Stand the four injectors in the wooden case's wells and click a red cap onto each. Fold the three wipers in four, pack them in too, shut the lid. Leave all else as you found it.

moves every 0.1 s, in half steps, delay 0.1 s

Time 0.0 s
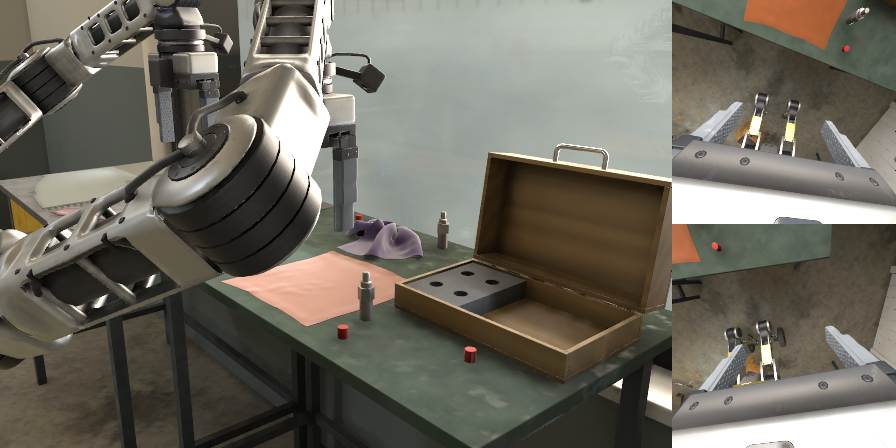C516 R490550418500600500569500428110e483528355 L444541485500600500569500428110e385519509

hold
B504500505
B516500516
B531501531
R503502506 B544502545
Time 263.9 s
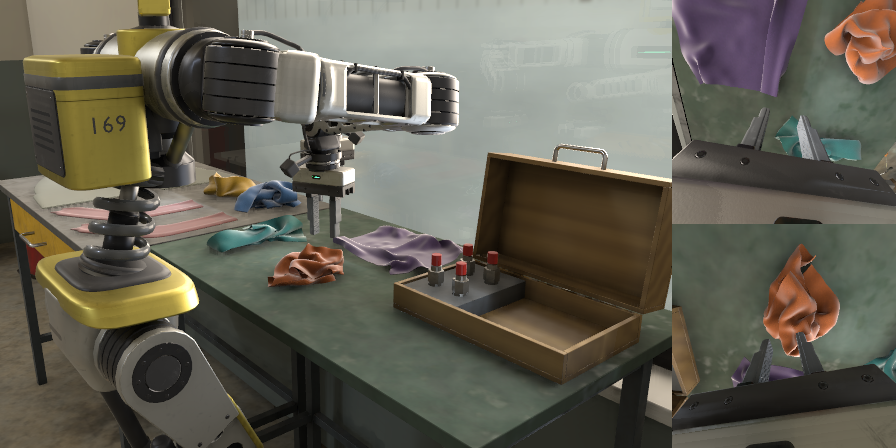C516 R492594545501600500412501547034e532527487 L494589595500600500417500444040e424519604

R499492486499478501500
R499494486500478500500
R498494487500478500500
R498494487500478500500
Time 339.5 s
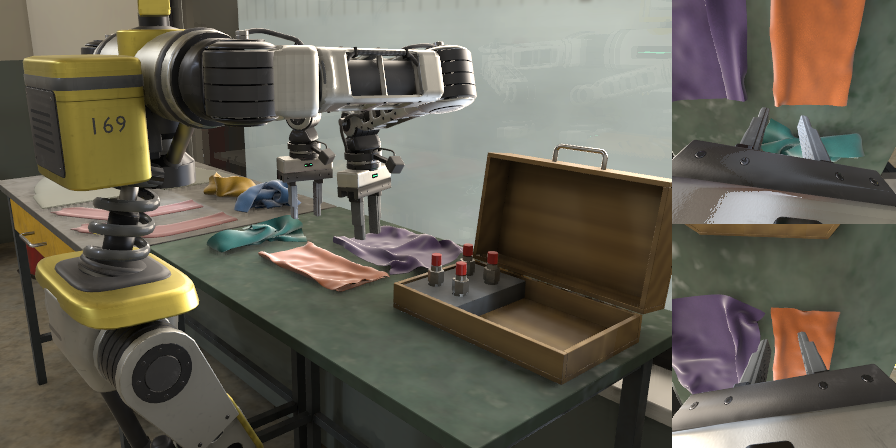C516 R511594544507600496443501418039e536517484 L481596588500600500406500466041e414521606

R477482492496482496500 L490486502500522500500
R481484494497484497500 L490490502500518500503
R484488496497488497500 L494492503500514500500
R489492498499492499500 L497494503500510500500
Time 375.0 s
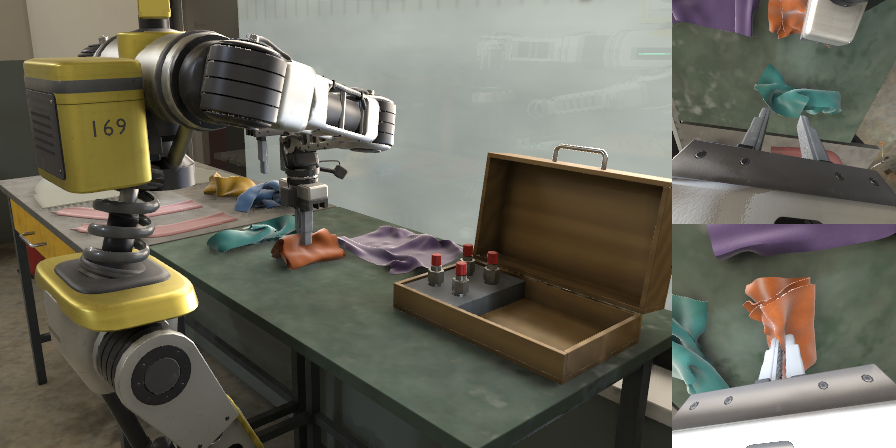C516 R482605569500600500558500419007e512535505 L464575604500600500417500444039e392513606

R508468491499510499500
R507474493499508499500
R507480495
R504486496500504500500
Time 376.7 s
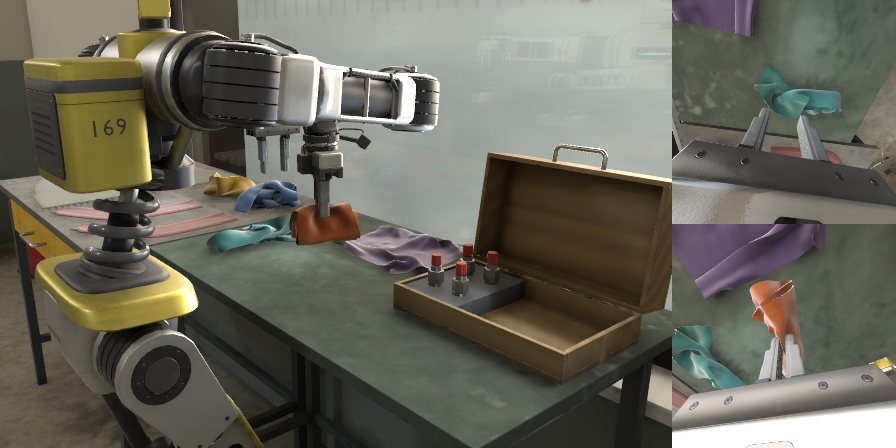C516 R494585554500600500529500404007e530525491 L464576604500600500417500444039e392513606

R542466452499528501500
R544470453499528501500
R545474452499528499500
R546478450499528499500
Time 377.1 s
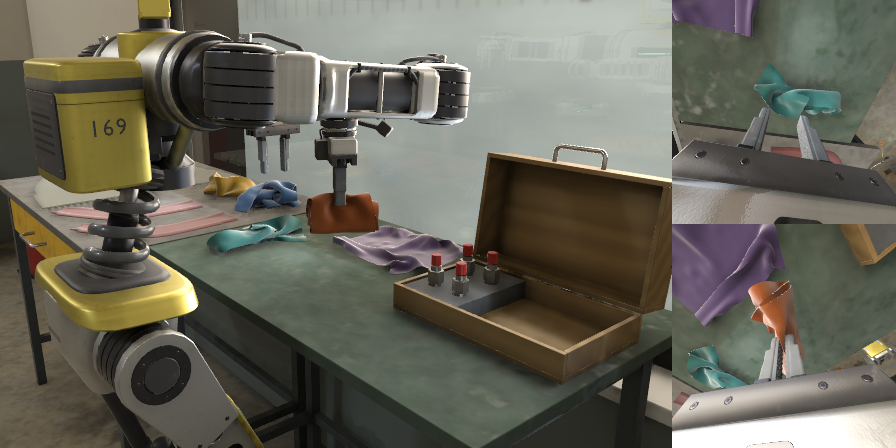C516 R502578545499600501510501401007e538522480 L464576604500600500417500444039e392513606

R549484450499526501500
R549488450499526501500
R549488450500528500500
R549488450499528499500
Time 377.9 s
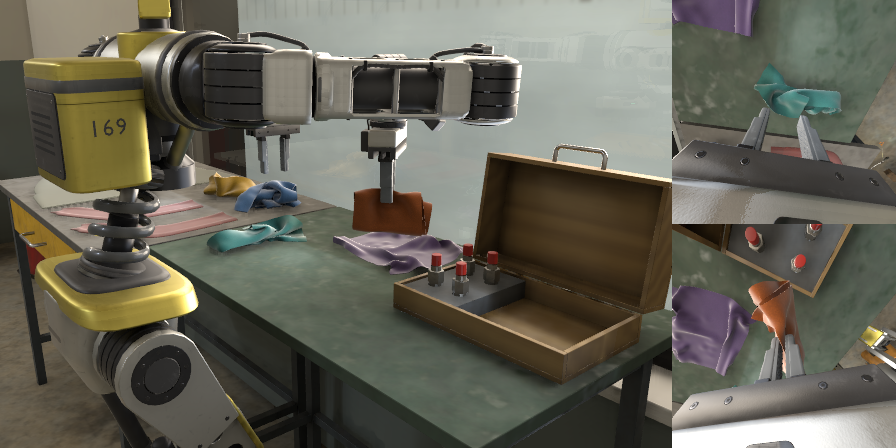C516 R524573523500600501469501405006e546520452 L464576604500600500417500444039e392513606

R550494446499526501500
R552494447499524499500
R553496446499522499500
R554498444500520500500
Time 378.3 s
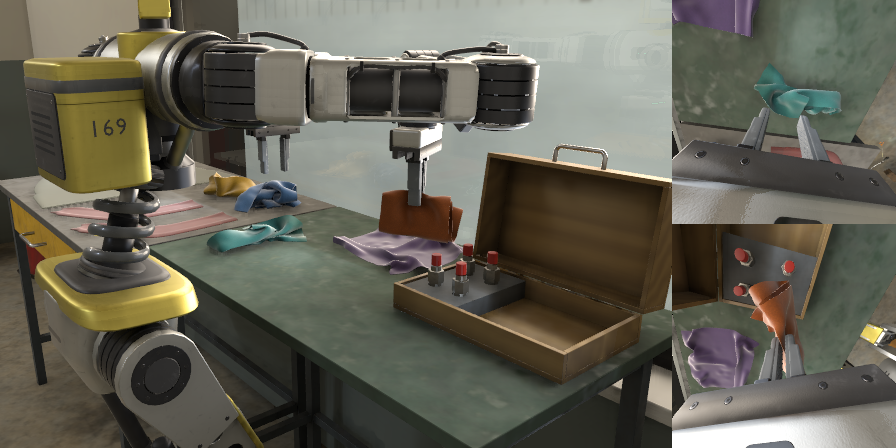C516 R536571509500600500449500414006e546519438 L464576604500600500417500444039e392513606

R553500443500520500500
R553500443500522500500
R556500443500522500500
R556500443499522499500
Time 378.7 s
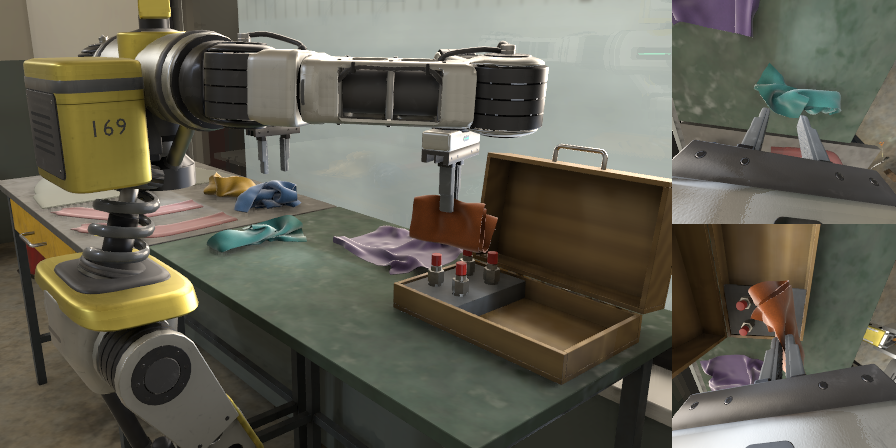C516 R548571497499600501436500423006e543519424 L464576604500600500417500444039e392513606

R553502443499522499500
R552504444500520500500
R549510447500520500500
R545520452500520500500
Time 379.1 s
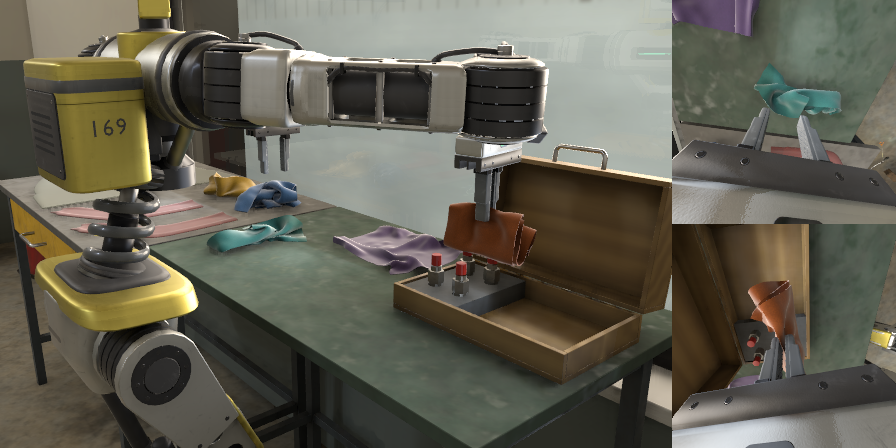C516 R558572486500600500426500432006e539519415 L464575604500600500417500444039e392513606

R538534459499514499500
R530546465
R523558472
R517566475500500500500
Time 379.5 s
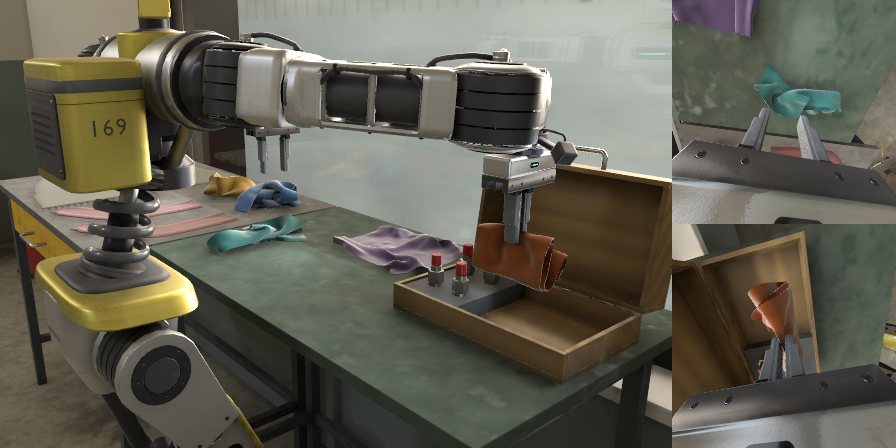C516 R566582476500600500421500439006e537522411 L464575604500600500417500444039e392513606

R513562480
R511552485e500502500
R508540488e500500500
R505526494e499506499
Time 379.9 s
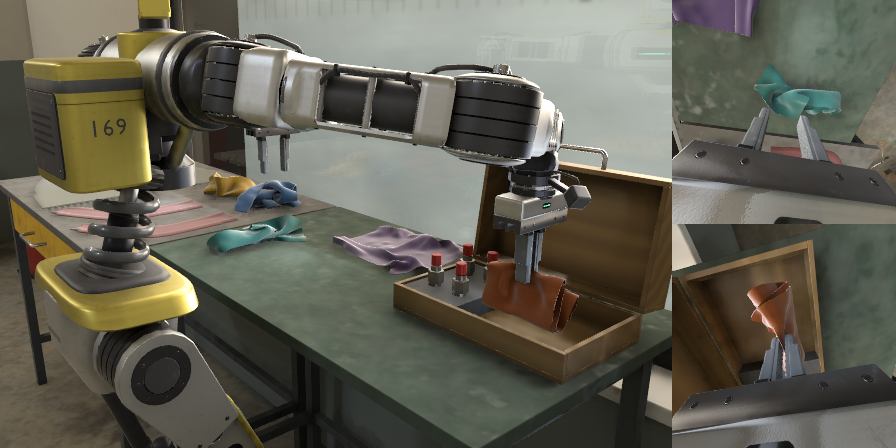C516 R568593473500600500421500439006e537523410 L464576604500600500417500444039e392513606

R503518497
R501512501
R500514500
R500518500
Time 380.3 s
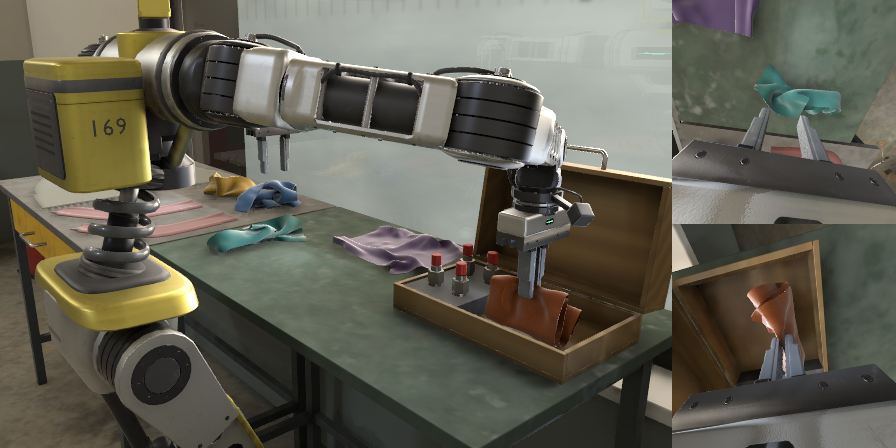C516 R569597472500600500421500439006e537524410 L464576604500600500417500444039e392513606

R503522503
R504522504
R507522504
R509520508
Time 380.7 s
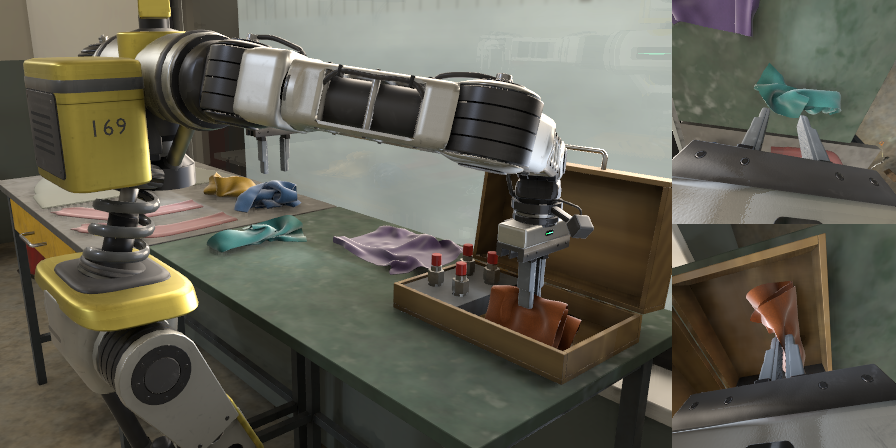C516 R570601473500600500421500439006e538526412 L464576604500600500417500444039e392513607

R512518511
R515516511
R516518512
R516518512
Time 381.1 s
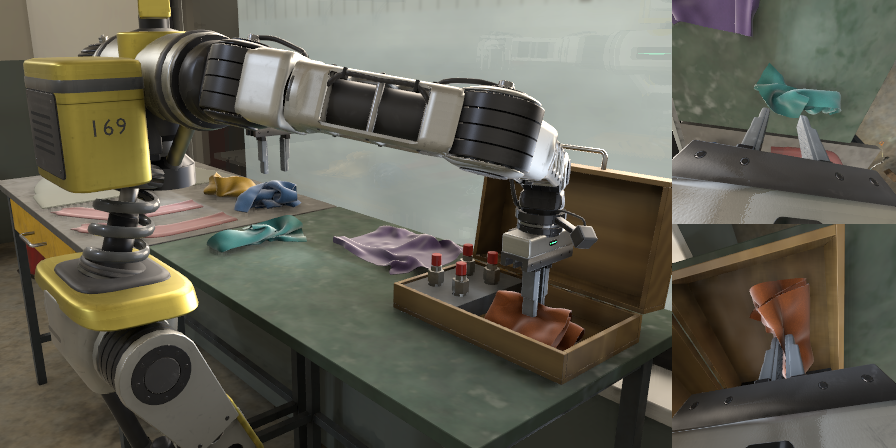C516 R573605475500600500421500439006e539528416 L464576604500600500417500444039e392513607

R513518512
R513516509
R512516508
R507514507
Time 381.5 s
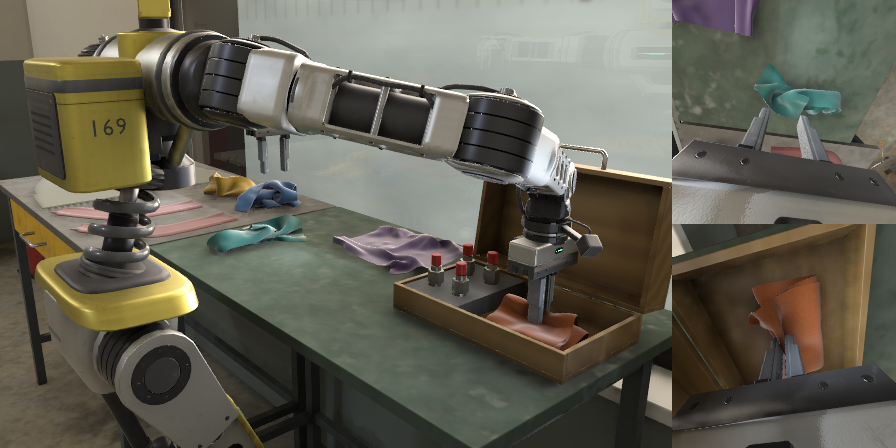C516 R576609477500600500421500439006e540530420 L464575604500600500417500444039e392513607

R506512505
R503510503
hold
R500504500
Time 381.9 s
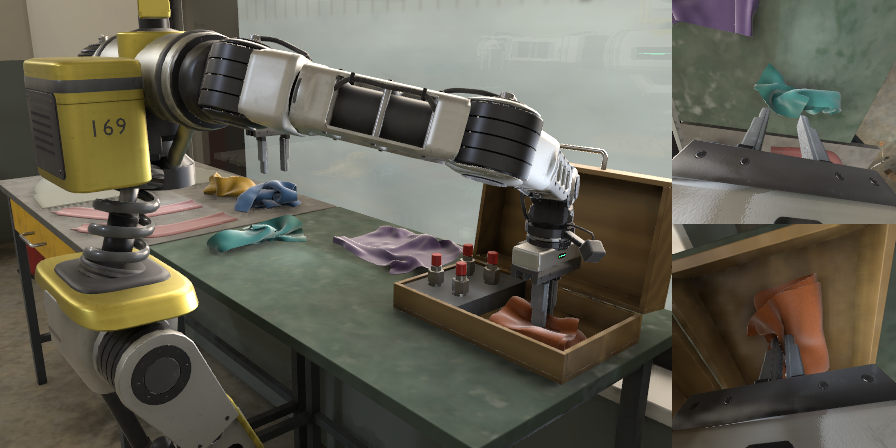C516 R577611478500600500421500439006e541531421 L464575604500600500417500444039e392513606

hold
hold
R499490499500504500500
R497474497500508500500
R496460496501510501500
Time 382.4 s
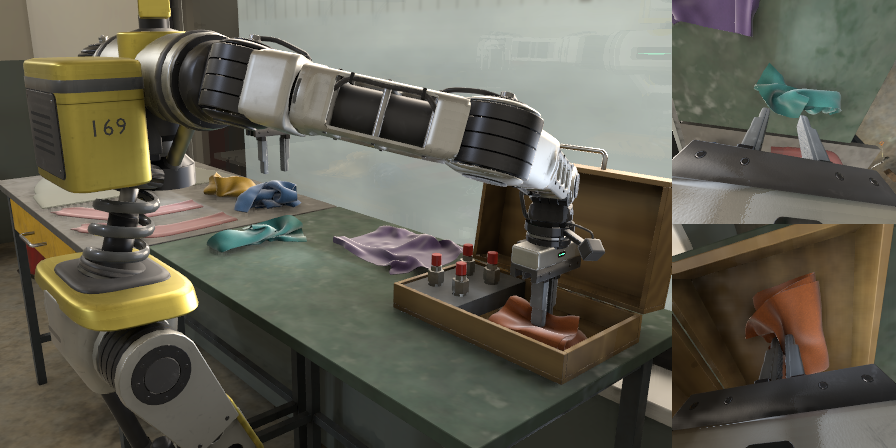C516 R577609478500600500419500441006e540530420 L464576604500600500417500444039e392513606

R494452495501514501500
R497464494501520501500
R500480494500526503500
R501490496502528504500
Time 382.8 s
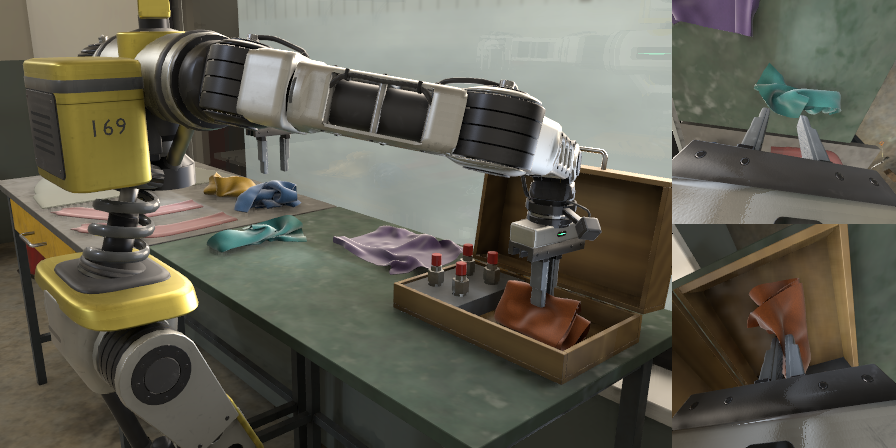C516 R576601477499600501412499453006e540527417 L464575604500600500417500444039e392513606

R501494496503528506500
R501496496503526506500
R504496496502526504500
R504496496502528504500
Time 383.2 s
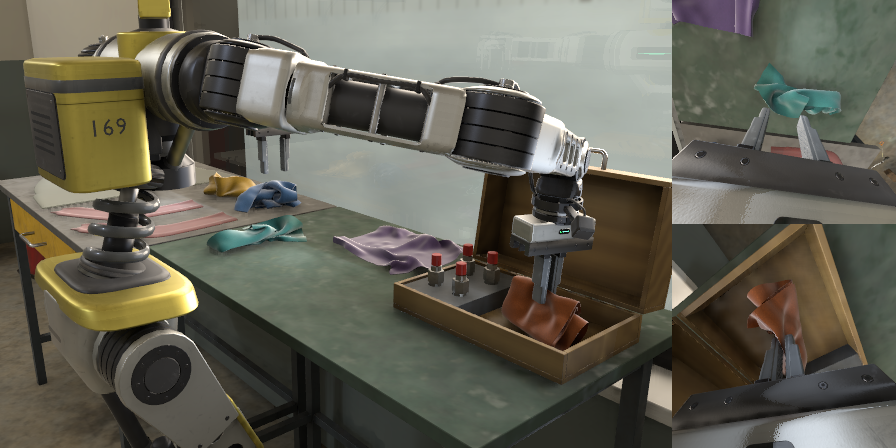C516 R576600476495600504403496475006e539527416 L464575604500600500417500444039e392513606

R501496496502528504500
R501496496502528504500
R503496497502528504500
R503496497502528504500
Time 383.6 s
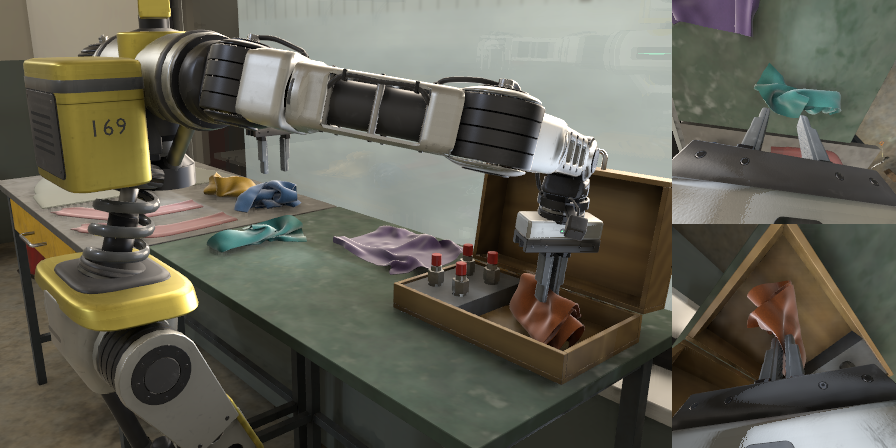C516 R577599475493600506400493496006e539527415 L464575604500600500417500444039e392513606

R503496497502526504500
R503496497502526504500
R501496496502528504500
R501496496503528503500e500490494
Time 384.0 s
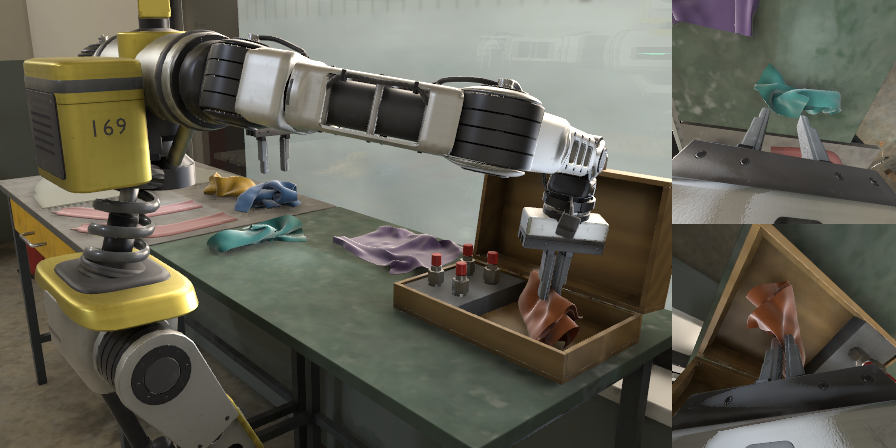C516 R577598474491599509401490514006e538527414 L464576604500600500417500444039e392513606

R503496497503526503500
R503496497503526508500
R504498496505524513500
R504500496505524513500
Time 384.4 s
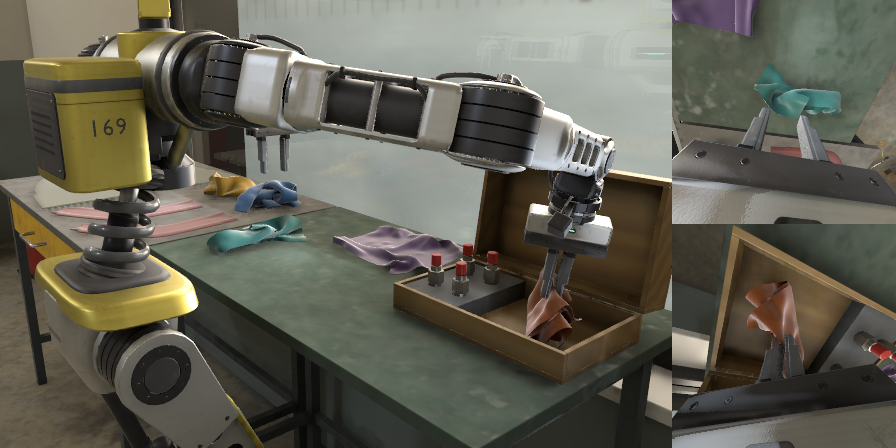C516 R578597473488598513407484532006e538526414 L464576604500600500417500444039e392513606

R504502496505524513500
R505502494506522514500
R505500494506522514490
R504500496506524514500
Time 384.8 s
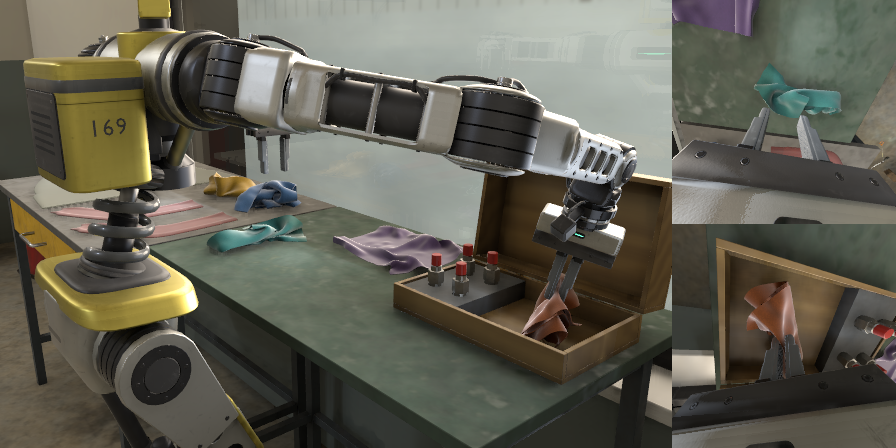C516 R579598472481596520416473547006e538527414 L464576604500600500417500444039e392513606

R504500496503524514500
R504502496503524514500
R506500497506524514500
R507500495506524514500
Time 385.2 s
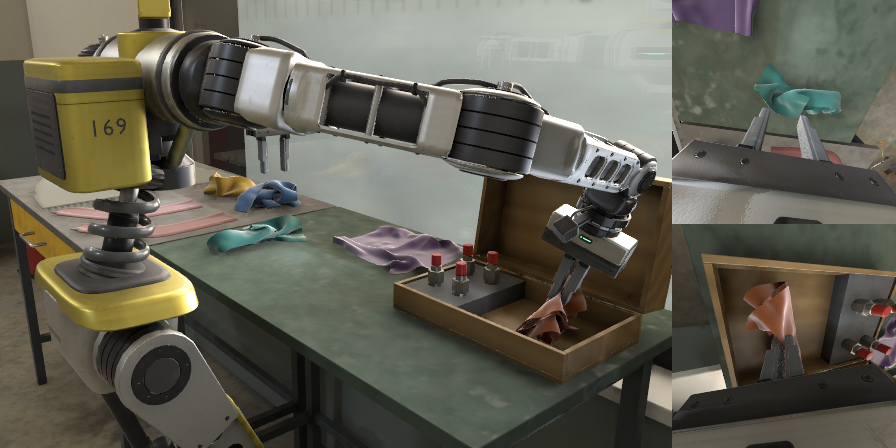C516 R580598471475592529431462561005e538528414 L464576604500600500417500444039e392513606

R505500494506522514500
R504502496505520513500
R504500496502516510500
R503500497502512507500
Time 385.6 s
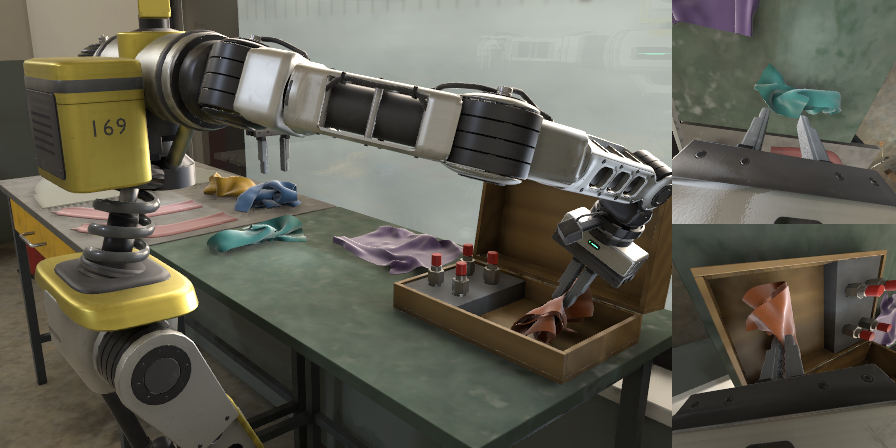C516 R581598470472589535442455568005e538529414 L464575604500600500417500444039e392513606

R501500499503510506500
R501500499
hold
hold
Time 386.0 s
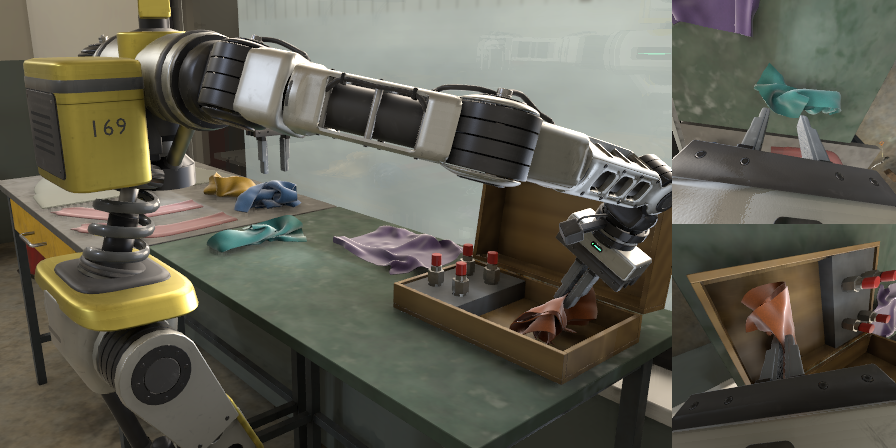C516 R581598470471588537446453570005e538529414 L464576604500600500417500444039e392513606

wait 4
R500506500
R499512501
R496518504
R495522509
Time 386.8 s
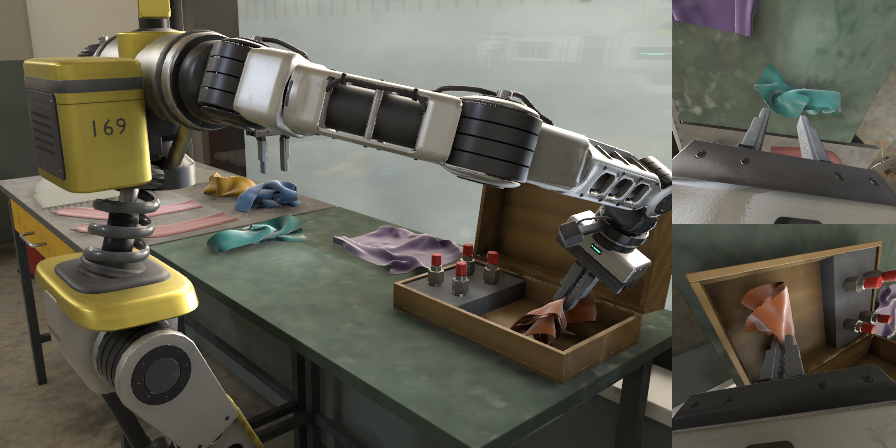C516 R581600470471588537446453570005e538530415 L464576604500600500417500444039e392513607

R491522516
R485520522
R484518523497500497500
R484516520496500496500
